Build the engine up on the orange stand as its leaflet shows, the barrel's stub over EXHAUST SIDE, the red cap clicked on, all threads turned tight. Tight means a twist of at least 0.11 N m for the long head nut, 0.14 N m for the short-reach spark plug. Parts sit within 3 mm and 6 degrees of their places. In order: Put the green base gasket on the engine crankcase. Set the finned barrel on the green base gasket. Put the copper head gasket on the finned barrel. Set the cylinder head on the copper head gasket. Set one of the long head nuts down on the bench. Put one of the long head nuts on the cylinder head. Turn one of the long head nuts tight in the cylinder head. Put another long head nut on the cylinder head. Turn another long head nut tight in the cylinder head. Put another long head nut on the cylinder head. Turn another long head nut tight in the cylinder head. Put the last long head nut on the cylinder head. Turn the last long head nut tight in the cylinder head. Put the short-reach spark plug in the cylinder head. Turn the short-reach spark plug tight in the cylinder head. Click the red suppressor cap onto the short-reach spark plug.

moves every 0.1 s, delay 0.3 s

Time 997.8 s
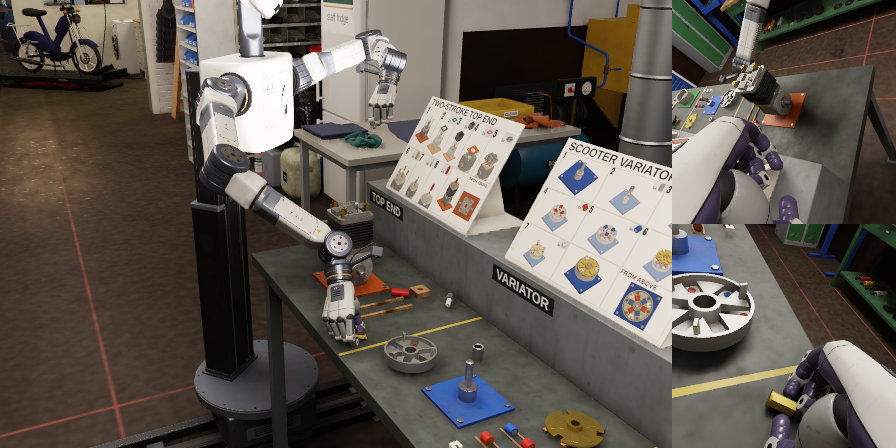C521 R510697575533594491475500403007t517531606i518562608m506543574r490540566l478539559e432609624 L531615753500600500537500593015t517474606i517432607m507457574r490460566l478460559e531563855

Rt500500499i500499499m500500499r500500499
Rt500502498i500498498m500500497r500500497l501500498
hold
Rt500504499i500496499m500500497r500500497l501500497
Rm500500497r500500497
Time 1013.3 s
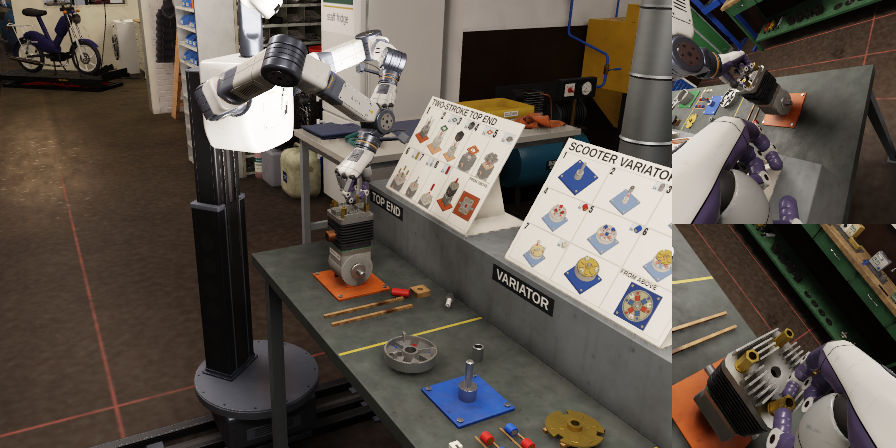C521 R511642657500600500439500420002t518536605i518561609m507545562r490543556l478542551e468550644 L531615754500600500537500593015t517474606i517432607m507457574r490460566l478460559e531563855

R500499500500432500500m500498507r500499503l501497504e441522465
R500499500499432499500t499498500m500498507r500498506l500499504e434527468
R500500499499433499500i500499500m499500506l500500502
R500500497499437499500m499500505r500500504l500500502
R500500497499441499500r500500502
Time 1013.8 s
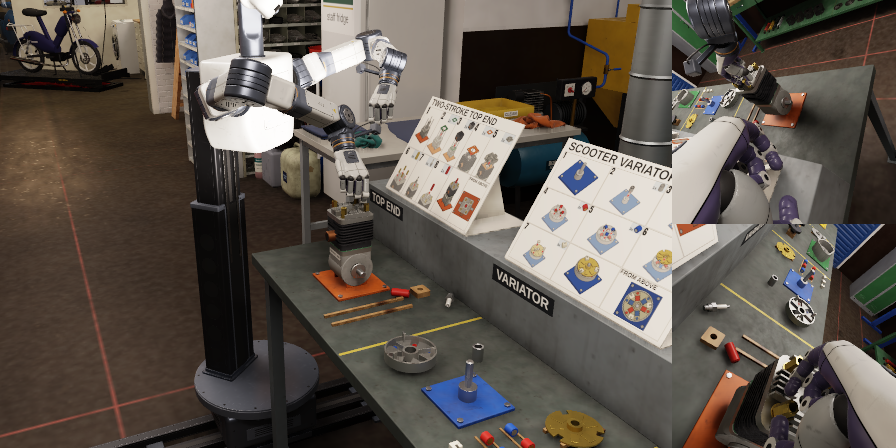C521 R512642657499600501544501410011t518529606i517566608m507544568r490541559l478540554e448559628 L531615753500600500537500593015t517474606i517432607m507457574r490460566l478460559e531563855

R501499499500449499500m500500502r500500502l500500502
R501500500500457499500r500500502e475500499
R501500499500462500500r500500502l501500502
R501500499500464500500
R502500498500466500500e496508498
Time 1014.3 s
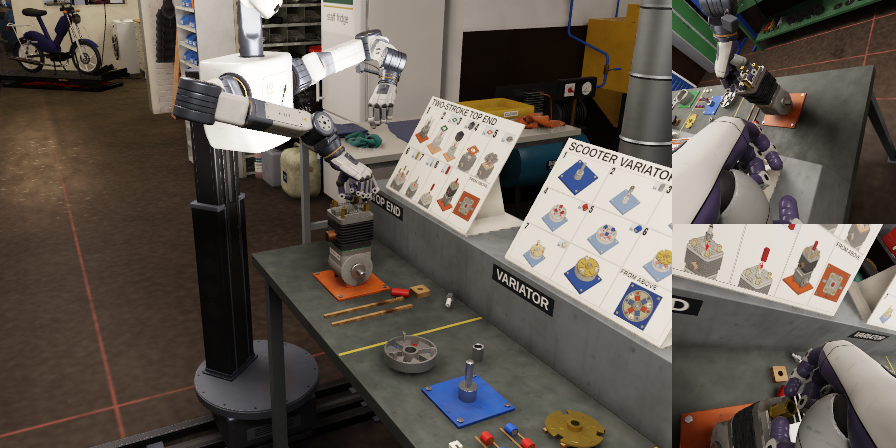C521 R511642656499600500599501485011t517529606i517566608m506543574r490541564l478540557e420567620 L531615753500600500537500593015t517474606i517432607m507457574r490460566l478460559e531563855

R501500499500466499500l500499501e499518497
R500501499500466500500e500523496
R501500500500465500500e507526497
R501500501500459500500e516530498
R501500501501452500500e525532499
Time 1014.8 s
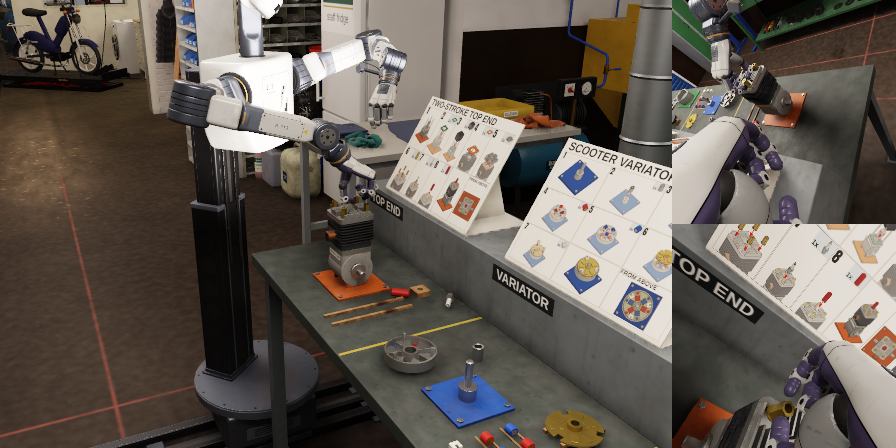C521 R512642656500600499591500542011t517529606i517566608m506543574r490541566l479539559e417569619 L531615753500600500537500593015t517474606i517432607m507457574r490460566l478460559e531563855

R501501501501444500500
R501501501501438500500
R501500502500434500500e556504511
R501500502500433500500
R500499502499432500500t501505500i501494500
